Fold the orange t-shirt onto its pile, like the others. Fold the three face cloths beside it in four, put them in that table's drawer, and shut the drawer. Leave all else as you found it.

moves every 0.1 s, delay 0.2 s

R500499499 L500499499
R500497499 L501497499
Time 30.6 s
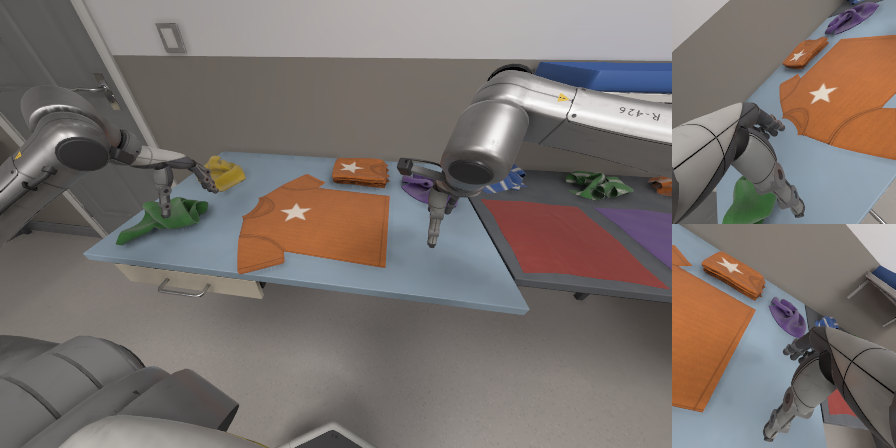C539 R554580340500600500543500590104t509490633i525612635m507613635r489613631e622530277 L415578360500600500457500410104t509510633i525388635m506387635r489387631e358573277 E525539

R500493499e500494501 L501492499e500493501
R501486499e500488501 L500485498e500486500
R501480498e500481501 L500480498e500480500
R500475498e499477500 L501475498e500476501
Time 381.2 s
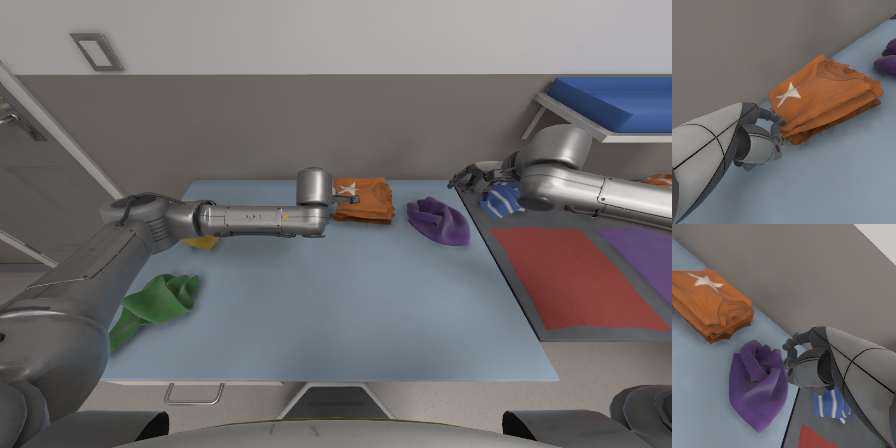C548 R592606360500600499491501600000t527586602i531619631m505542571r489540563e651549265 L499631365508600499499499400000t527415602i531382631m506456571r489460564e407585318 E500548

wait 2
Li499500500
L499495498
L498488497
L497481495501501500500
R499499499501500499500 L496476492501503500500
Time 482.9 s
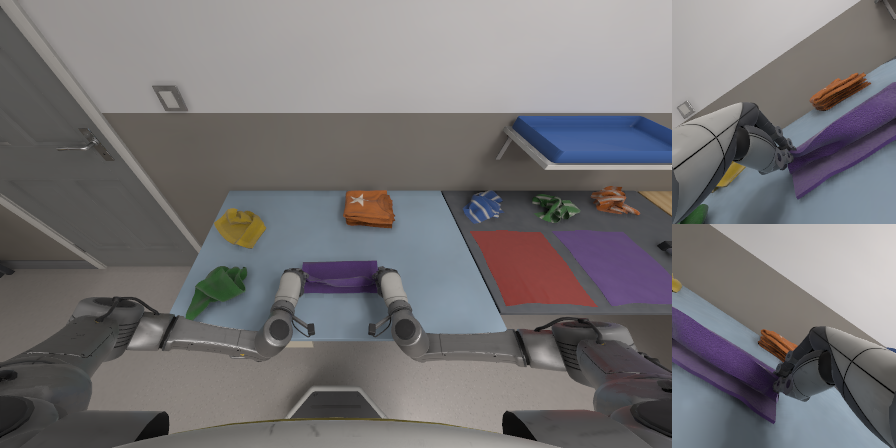C548 R537677338490579561495439579000t517542635i526556636m508556637r489551631e621619269 L474677338510579561495562421000t519450633i527443637m506457631r488449631e388618280 E500548

R500504494t506544475 L500504494t505464478
Rt506544475 Lt505464478
Rt506544475 Lt505464478
Rt506544475 Lt505464478
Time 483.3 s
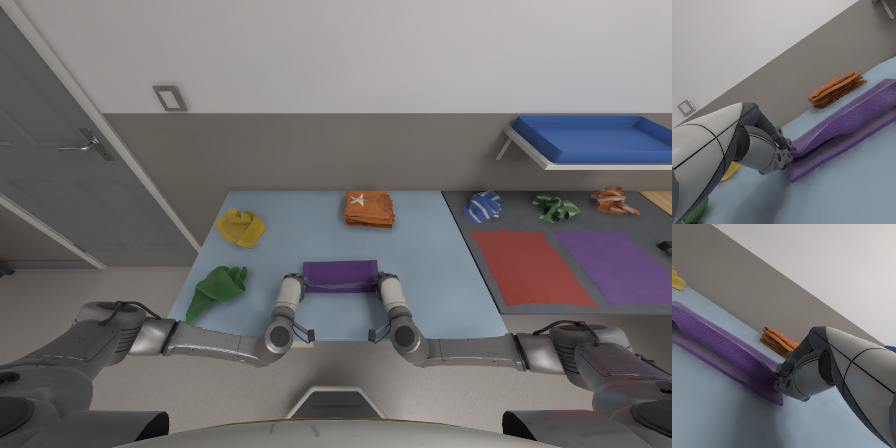C548 R538680336490579561495438579000t517542635i526556636m508556637r489551631e621620268 L474680336510578561495562421000t519450633i527443637m506457631r488449631e389619279 E500548

Rt506544475 Lt505464478
Rt506544475 Lt505464478
R500500496502500500500t506544475 L500500496502500500500t505464478
R500501491504500501500t506544475 L500501491503500500500t505464478
R500501488505500501500t506544475 L500501487504500500500t505464478
R500501487505500501500t506544475 L500501487505499500500t505464478
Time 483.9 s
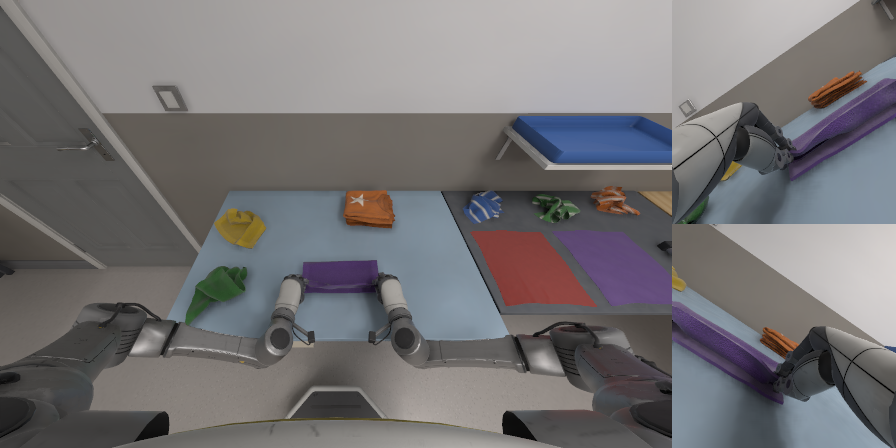C548 R538680335490578562495437578000t517542635i526556636m508556637r489551631e621620268 L474680335510578562495563422000t519450633i527443637m506457631r488449631e389619278 E500548

R500501491t506544475 L500500491t505464478
R500500496501500500500t506544475 L500500496502500499500t505464478
Rt506544475 Lt505464478
Rt506544475 L500500499500500500500t505464478
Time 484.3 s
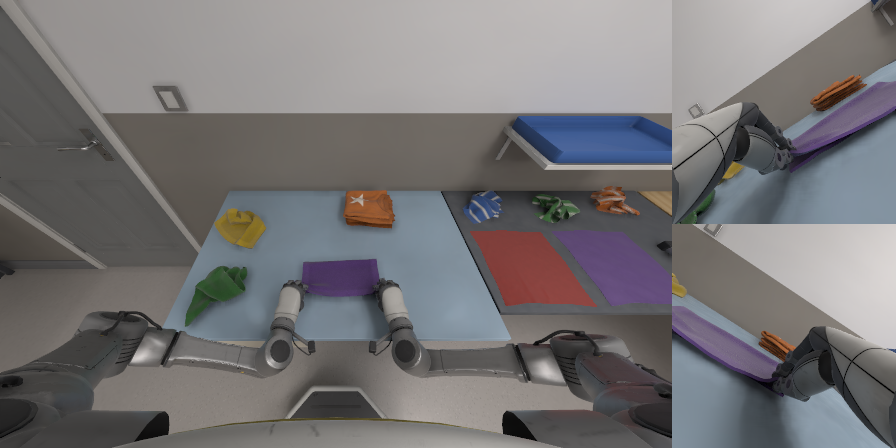C548 R537680331489574566496433574000t517542635i526556636m508556637r489551631e621622265 L474680331510574566496567426000t519450633i527443637m506457631r488449631e390622275 E500548

Rt506544475 L500499499t505464478
Rt506544475 Lt505464478
Rt506544475 Lt505464478
Rt505538481i494478490m498488493r500503500 Lt503471483i493523489m500499499r500498500
Rt501517492i497494496m498500496r500509500 Lt500491494i496507496m501487503r500491501
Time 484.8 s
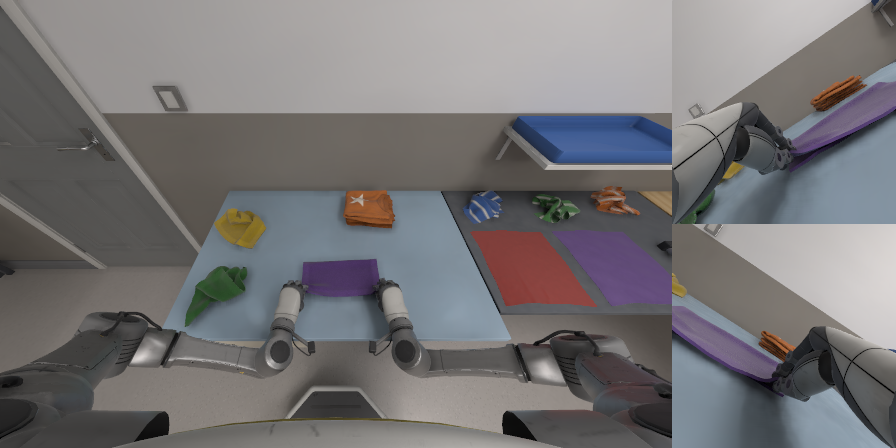C548 R537680331489574566496433574000t517542635i526556636m508556637r489551631e621622265 L474680331510574566496567426000t519450633i527443637m506457631r488449631e390622275 E500548

Rt499496498i499510500m499512499r500515500 Lt498512501i498493499m501480505r500486501
Rt498490499i499509498m499513499r500511500 Lt497518502i499486500m501476505r500490500
Rt498488500i500512498m499511499r500510500 Lt496521503i498489498m500480504r500491499
Ri500508500m499505500 Lt497516502m500485502r500494499
Rt500497501i500504501m499501500 Lt499507501i499498498m500491501
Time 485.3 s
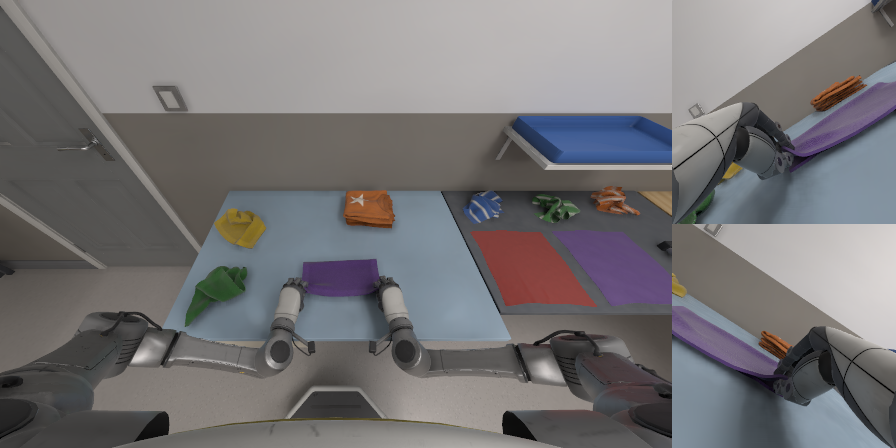C548 R537680331489574566496433574008t517540633i525562636m507565635r489564631e621622265 L474680331510574566496567426003t517457633i526435636m506441634r488437632e390622275 E500548

Ri500499501
Rm500499500 Lt500499500i500499500m500499500r500501500
Rm500499500 Lt501491498i500504500m500504499
Lt502481494i499510498m500508498
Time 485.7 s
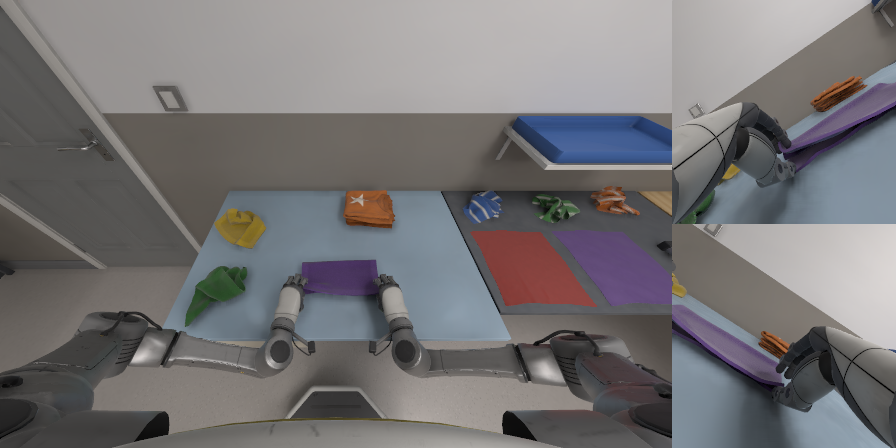C548 R537680331489574566496433574020t516533634i525569636m506569635r489569631e621622265 L474680331510574566496567426023t516466634i524427635m506427636r488431631e390622275 E500548

Lt503473490i499515496m500510497
Lt498510502i501498501m500500501r500498500
Lt497518505i501497502
Lt496522505i501497502
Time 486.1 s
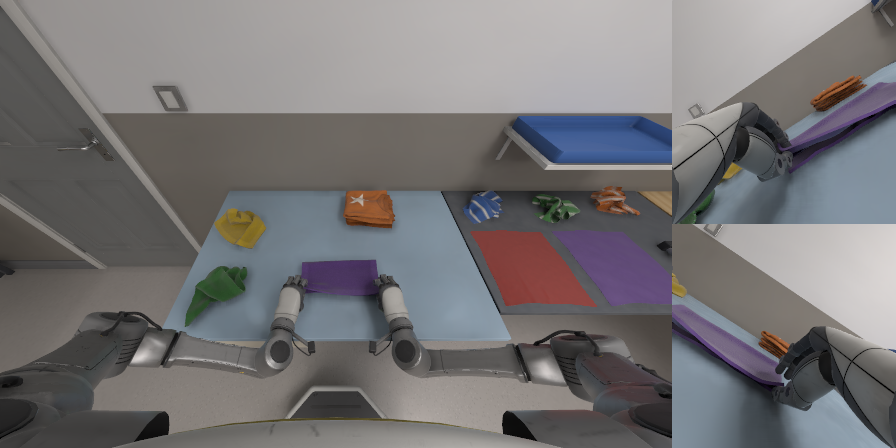C548 R538680331489574566496433574019t516533634i525568636m506569635r489569631e621622265 L474680331510574566496567426000t519450630i524434633m506435633r488432631e390622275 E500548

Lt498508502i500499501m500498501
R500500500 Li500500501
Rt500498500 Lt499504501i500501500m500501500
R500500500
hold
R500500500 Lt499505501
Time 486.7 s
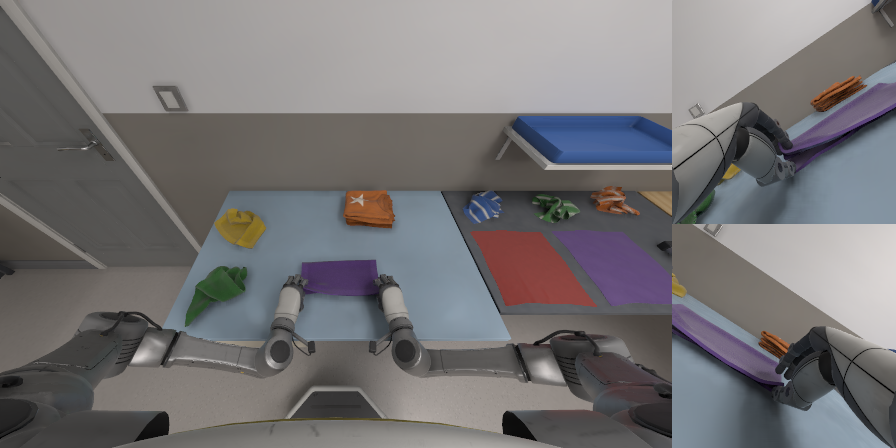C548 R538680331489574566496433574019t516533634i525568636m506569635r489569631e621622265 L474680331510574566496567426018t516466634i525431636m506432636r488430631e390622275 E500548

hold
R500500499 L500500499
R500499496 L500500496t499506501
R501498492t499497500 L499499492
R501496488 L499497488
R501494486500501500500e503499497 L499495486t499506501e497499498
R501492487498501499500t500501500 L499494487498500500500t499505500
